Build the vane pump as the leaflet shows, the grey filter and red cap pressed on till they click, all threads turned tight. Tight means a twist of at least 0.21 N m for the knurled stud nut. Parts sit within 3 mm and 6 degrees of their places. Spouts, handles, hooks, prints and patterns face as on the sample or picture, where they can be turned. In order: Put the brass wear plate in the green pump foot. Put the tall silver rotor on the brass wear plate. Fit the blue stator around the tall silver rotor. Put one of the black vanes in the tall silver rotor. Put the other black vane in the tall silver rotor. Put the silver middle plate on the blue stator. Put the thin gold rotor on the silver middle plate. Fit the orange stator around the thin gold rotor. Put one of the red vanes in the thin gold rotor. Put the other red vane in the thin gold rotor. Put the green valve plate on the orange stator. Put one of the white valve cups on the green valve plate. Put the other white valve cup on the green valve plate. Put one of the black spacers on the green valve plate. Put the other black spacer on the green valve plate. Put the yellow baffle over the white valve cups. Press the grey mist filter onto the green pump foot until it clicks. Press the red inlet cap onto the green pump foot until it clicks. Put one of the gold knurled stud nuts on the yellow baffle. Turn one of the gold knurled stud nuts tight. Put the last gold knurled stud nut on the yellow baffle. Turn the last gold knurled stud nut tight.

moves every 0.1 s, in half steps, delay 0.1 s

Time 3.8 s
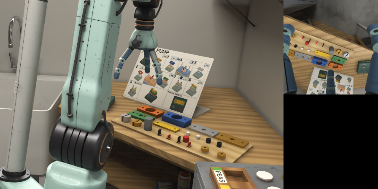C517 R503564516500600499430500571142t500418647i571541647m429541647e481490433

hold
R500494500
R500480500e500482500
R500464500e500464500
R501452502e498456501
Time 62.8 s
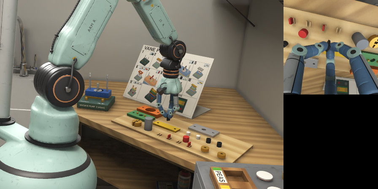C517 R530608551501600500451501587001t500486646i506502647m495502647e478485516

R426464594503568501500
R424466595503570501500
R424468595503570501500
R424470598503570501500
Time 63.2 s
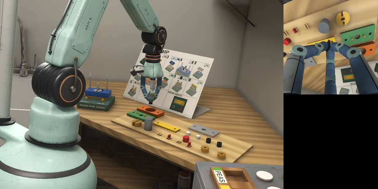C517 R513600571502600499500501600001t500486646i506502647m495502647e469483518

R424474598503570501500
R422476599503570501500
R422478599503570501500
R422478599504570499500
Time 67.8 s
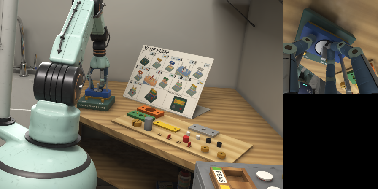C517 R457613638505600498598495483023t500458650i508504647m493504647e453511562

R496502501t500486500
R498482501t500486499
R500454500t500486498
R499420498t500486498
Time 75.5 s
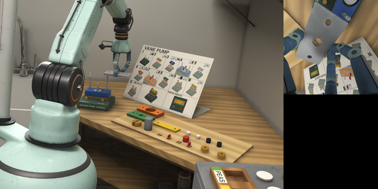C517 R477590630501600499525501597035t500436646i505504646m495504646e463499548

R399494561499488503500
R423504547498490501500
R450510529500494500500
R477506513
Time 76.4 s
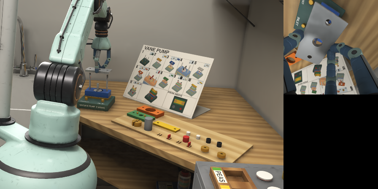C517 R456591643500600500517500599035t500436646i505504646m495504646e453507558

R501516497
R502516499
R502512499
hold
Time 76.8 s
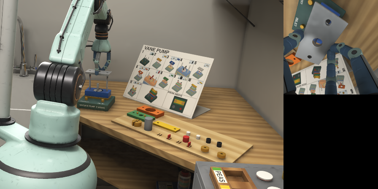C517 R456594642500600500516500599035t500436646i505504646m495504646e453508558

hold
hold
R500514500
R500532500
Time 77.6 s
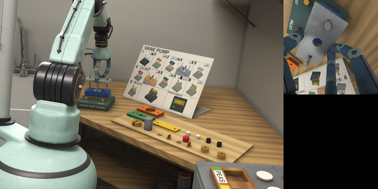C517 R456604642500600500516500599035t500436646i505504646m495504646e453511561

R500538500
R500526500
R499510498
R499500498
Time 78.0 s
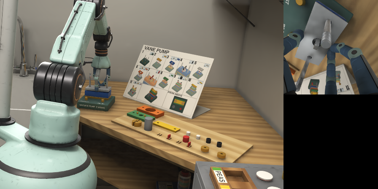C517 R456614642500600500516500599035t500436646i505504646m495504646e454514563

hold
hold
R500500500t500526499i477486481m523486481
R499500503t500509501i491495495m509495495
R501498502t500499500i501500500m499500500
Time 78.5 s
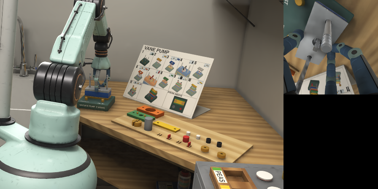C517 R456614642500600500516500599035t500436646i505504646m495504646e454514563

R501496502t500497500i503501500m498501500
R500490500t500495499i504502499m496502499
R500484500t500487500i523513500m477513500
R500482500t500484500i544524500m456524500
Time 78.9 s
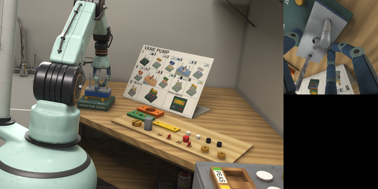C517 R456613642500600500516500599044t500431646i509506646m491506646e454514563

R500486500t500490501i550528501m450528501
R499492498t500495500m463520499
Rt500499500
R500500500
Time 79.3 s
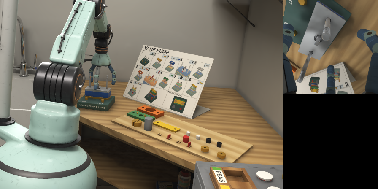C517 R456610642500600500516500599129t500417646i558534648m442534648e454513562

hold
R500496500t500507501i497498499m504498499
R500476500t500518500i491495499m510495499
R501452497t500516500i491494500m510494500
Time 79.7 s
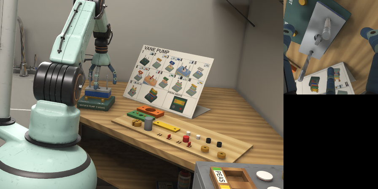C517 R456609642500600500516500599128t500421647i559535647m440534647e454513562

R509434484500502500500t500512499i490494500m511494500
R521426467500506500500t500507500i490494500m511493500
R541442436500514500500t500506500i490494500m511494500
R559464409500520500500t500507500i490494500m511494500
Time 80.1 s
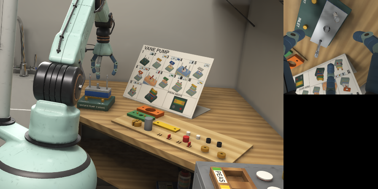C517 R459595637500600501519499598097t500438647i547527647m454527646e454506556

R568488394500522500500t500509500i490494500m511494500
R570504390497522499500t500510500i490494500m510494500
R570518390497522499500t500510500i490494500m510494500
R567526392497522499500t500510500i496497500m504497500
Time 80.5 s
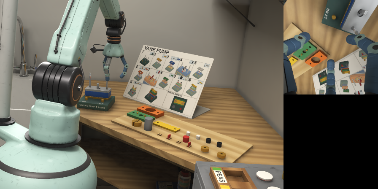C517 R476594612500600501537500593068t500450647i534520647m467519647e461490536

R566532395499522498500t500512500i495497500m504498500
R566538397500522500500t500512500m502499500
R564546399498520501500t500502499i496498499m504498499
R562554400497520499500t500510497i484491495m515491495
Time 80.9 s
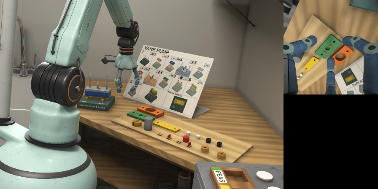C517 R489601591499600501550500587054t500463647i530517647m471517646e464485528

R556562411499518498500t500505499i495497499m505497499
R550568420499516498500t500515497i485492495m514492495
R533562446499512498500t500500501i504502501m496502502
R518548473t500497502i508505503m491505503
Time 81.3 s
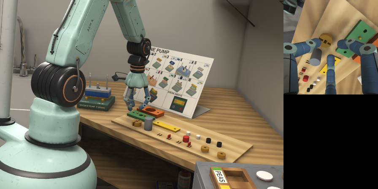C517 R501615573499600500561500579029t500473644i518510643m482510643e470486525

R506526491i511506503
hold
R500500500
R500500500
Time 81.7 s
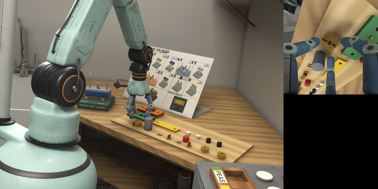C517 R503620571500600500562500578048t500467647i528516646m472516647e473488527

R500502500
R502512499
R503524498
R503530498
R502528499
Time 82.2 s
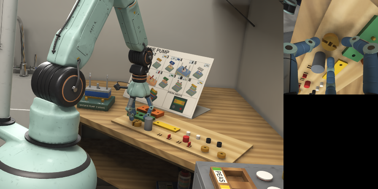C517 R503623571500600500562500579049t500467647i528516646m472516647e474489529

R499526498
R500520500
R500512500
hold
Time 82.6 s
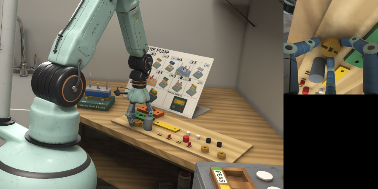C517 R503628571500600500562500579049t500467647i528516646m472516647e477492532

hold
hold
Rt500505500i496498500m505497500
hold
Rt500505500m505497500
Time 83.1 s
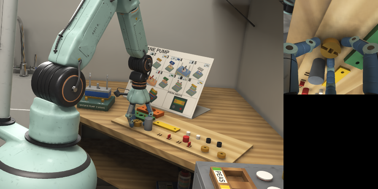C517 R503629571500600500562500579045t500470647i527515646m473515647e477492532

Rt500505500i496498501m505497500
Rt500505500m505497500
Rt500501500i496498500m501500500
Rt500505498i494496497m507496497
Rt500514494i483490491m518489491
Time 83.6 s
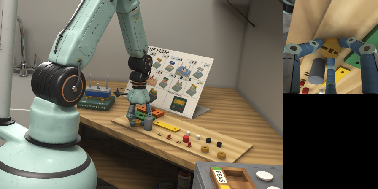C517 R503629571500600500562500579037t500473647i524514647m477514648e477492532

Rt500523489i473485484m528483483
Rt500521490i475486486m526485485
R500488500i476487487
R498466501m525485485
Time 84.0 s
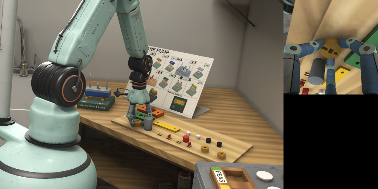C517 R503629570500600500562500579034t500476646i522513646m479513647e477492532

R488442515500496500500t500519491
R473424535498490501500
R457420558498486501500t500522490i473485485m528483483
R445426576500484500500t500523489i472484483m529482481
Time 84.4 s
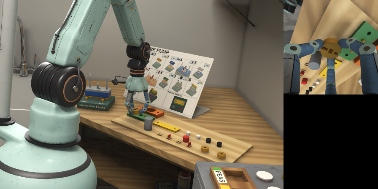C517 R499615576500600500558500581034t500476646i522513646m479513646e471487527

R437436586500482500500
R434444588500482500500
R434450591499482503500
R433454594501480502500
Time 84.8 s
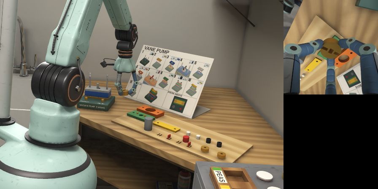C517 R483600596500600499545501589033t500476646i522513646m479513646e463486530

R431460595501478502500
R430464596500478500500
R430468596500480500500
R430474596501480502500
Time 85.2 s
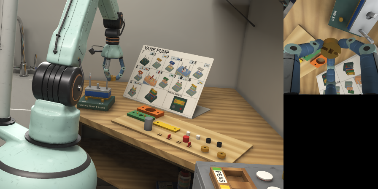C517 R470593614501600499532501595033t500476646i522513646m479513646e459489537

R432482592501480502500
R440494582501482502500
R457508558501486502500
R477524530
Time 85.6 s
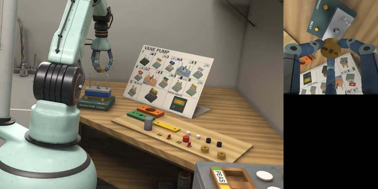C517 R455591634500600499517501598033t500476646i522513646m479513646e453501552

R494526509
R500514500
hold
hold
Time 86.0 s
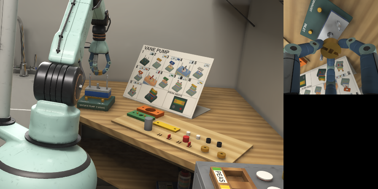C517 R454594635500600499517501599033t500476646i522513646m479513646e453502554

R500516500
R502534499502500499500
R501546497502502499500
R501546497502502499500
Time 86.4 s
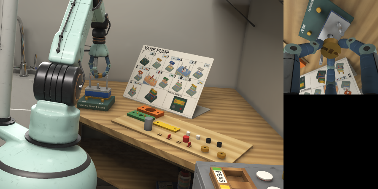C517 R454599635500600500517500599033t500476646i522513646m479513646e453503554

R501536497
R500522500i472485483
R500510500
hold
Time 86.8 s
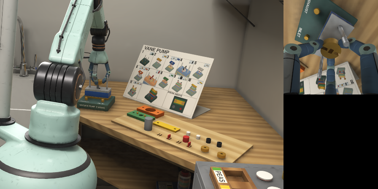C517 R454606635501600500518500598033t500476646i522513646m479513646e453505556

hold
hold
R500512500
R500524500
R500524500
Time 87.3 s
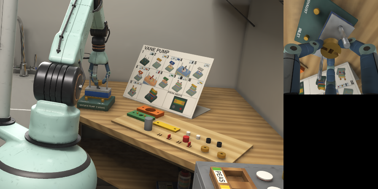C517 R454607635501600500518500598033t500476646i522513646m479512646e453505557

R502518499
R502508499
R500502500
hold
